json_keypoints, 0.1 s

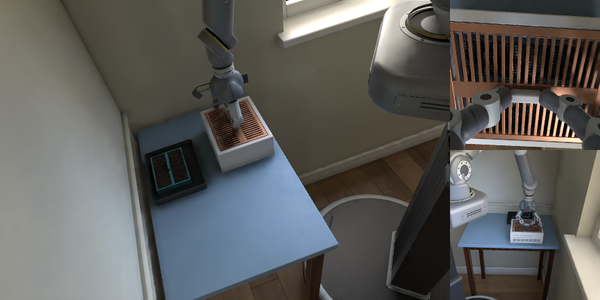R 541 0 110, 0 0 -100, 66 -75 0, 29, tips 0 -27 175, 30 95 176, 0 25 177, -30 98 175. Base. Camera 151 670 806, 38 -57 -73, -90 -39 -17
{"arm": {"points": [541.3, -0.8, 230.1, 525.4, 18.1, 110.2, 557.5, -18.9, 110.1], "thumb": [0.0, -27.0, 174.9], "index": [30.3, 95.0, 176.3], "middle": [0.0, 25.3, 177.2], "ring": [-30.3, 97.5, 175.5]}, "base": [0.0, 0.0, 0.000]}

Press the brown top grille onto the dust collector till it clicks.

{"arm": {"points": [541.9, 0.1, 217.4, 530.5, 12.5, 97.4, 553.2, -13.5, 97.5], "thumb": [0.0, -1.4, 164.5], "index": [30.3, 95.5, 176.3], "middle": [0.0, -12.3, 159.6], "ring": [-30.3, 97.1, 175.7]}, "base": [0.3, 0.0, 0.000]}
